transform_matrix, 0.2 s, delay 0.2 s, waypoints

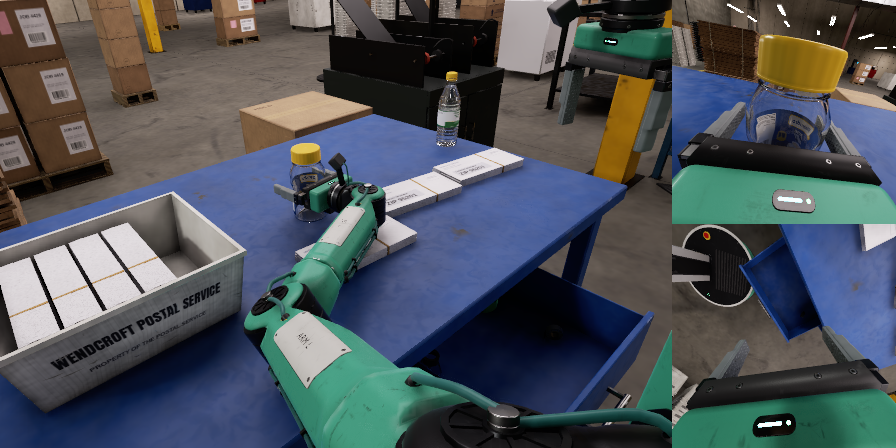R 550 25 1189, -1 0 -100, 90 43 0, 110. L 878 502 960, 62 79 0, 79 -62 -1, 110. Camera -37 312 1392, 85 10 -51, 9 -99 -5
right matrix: -0.435 0.901 -0.007 0.550 0.901 0.435 0.004 0.025 0.007 -0.005 -1.000 1.189; gripper: 0.110
left matrix: 0.005 0.788 0.615 0.878 -0.002 -0.615 0.788 0.502 1.000 -0.005 -0.002 0.960; gripper: 0.110

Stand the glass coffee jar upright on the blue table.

right matrix: -0.437 0.900 -0.006 0.550 0.899 0.437 0.007 0.025 0.009 -0.002 -1.000 1.189
left matrix: 0.006 0.783 0.623 0.877 -0.001 -0.623 0.783 0.501 1.000 -0.005 -0.003 0.960
